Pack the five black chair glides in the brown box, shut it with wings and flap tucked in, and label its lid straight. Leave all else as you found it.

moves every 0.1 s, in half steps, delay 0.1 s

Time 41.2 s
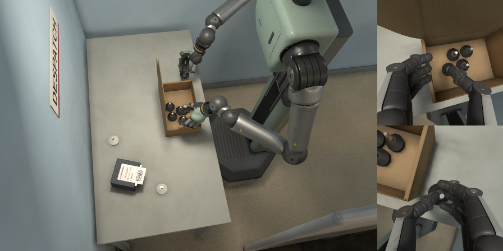C565 R518854501460589480451497587006t500490643i523505644m500513647r477504644e600786577 L517839422444581514513492599030t500524645i523478646m500477647r477478646e624792365

R495454466500514504500i500499500m500487495 L484460413500528522500e519432420
R494460458500516502500 L479474420496528520500e508438433
R496468452498516502500 L474484430494530519500
R495478448498514500500t500506498 L467494447493532515500
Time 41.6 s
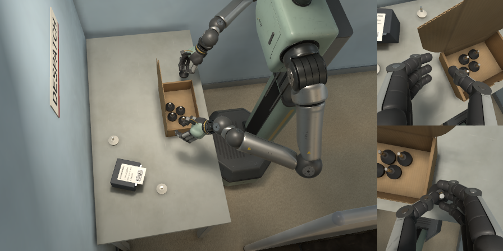C565 R517843492455588486463496593006t500490644i523504644m500513647r477503644e593790574 L513830401435571527537498593030t500524645i523477647m500477647r477477646e629776346

R498488450498512498500t500505498m500488495r500501500 L463506465495532509500
R499494446498512496500i500500501m500488496 L460512481496534504500
R499498446498510496500t500504499i500501501r500501501 L463516493498534502500
R501502444498508496500 L466512501500534500500
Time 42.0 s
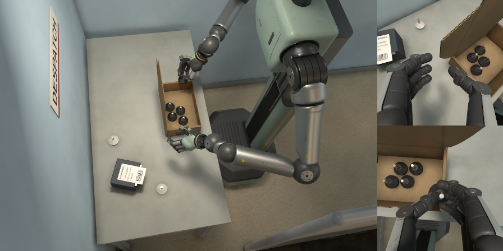C565 R516841480455589489472498596006t500489644i523504644m500513647r477504644e579792567 L504832395440569541559504581030t500524645i523477647m500477647r477477646e618775342

R503504447498506496500m500489496 L470504507504532498500
R504504453498504496500t500504498m500492496r500501500 L476496506506528497500
R504504459t500503499i500502501m500493497 L484492503506520499500
R503502472500502498500t500502499r500502500 L492492501504512500500
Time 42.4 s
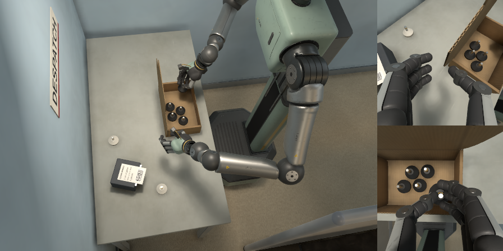C565 R516842470457590490476500597006t500488645i523504645m500512647r477505645e573795560 L499833395450568554574501567030t500524645i523477647m500477647r477477646e608775342

R502500480i500502501r500502501
R503500488m500492497
Rt500504499r500500501
Ri500499500m500492497r500499500
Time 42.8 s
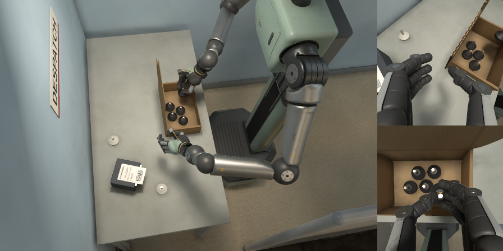C565 R516843465458590490477500597007t500487645i523506646m500512647r477506646e570796556 L498832395453567558578500563030t500524645i523477647m500477647r477477646e605774342

hold
hold
Rt500504499m500493498
Rt500503499i500501500m500494498r500501500
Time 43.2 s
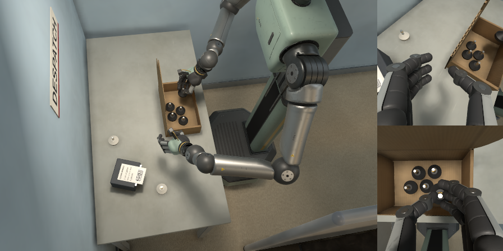C565 R516843465458590490477500597007t500487645i523505646m500512647r477506646e570796556 L498832395453567558578500563030t500524645i523477647m500477647r477477646e605774342

R502498504t500502499 L502498504
Ri500502500m500495498
hold
Rt500502499
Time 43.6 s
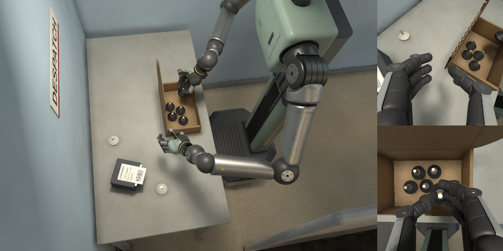C565 R516843465458590490476500597008t500487645i523507646m500512647r477507646e570796556 L498832395453567558578500563030t500524645i523477647m500477647r477477646e605775342

Rt500504499m500494498
R502502502t500505498i500499500r500499500
R498518500m500493498
R492538501
R488558501
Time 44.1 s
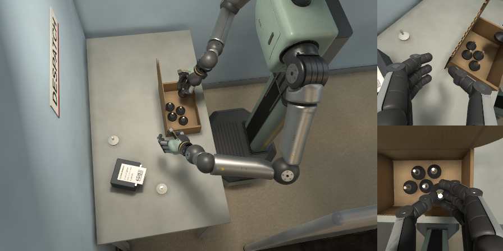C565 R516846465458590490476500597007t500487645i523506646m500512647r477506646e570796555 L498832395453567558578500563030t500524645i523477647m500477647r477477646e605775342

R486572501t500504499m500494498
R490568501t500503499
R496554500i500501500r500501500e493500493
R500540500t500502499m500495498 L502496502
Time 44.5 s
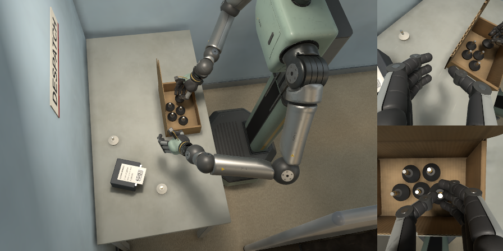C565 R513859465458590490477500597007t500487645i523506646m500512648r477506646e571797554 L498832395453567558577500563030t500524645i523477647m500477647r477477646e605775342

R500530502m500496498
R502518502t500501500i500499500m500499500
R500508502t500501500i500499500m500501500
Rt500499500i500501500
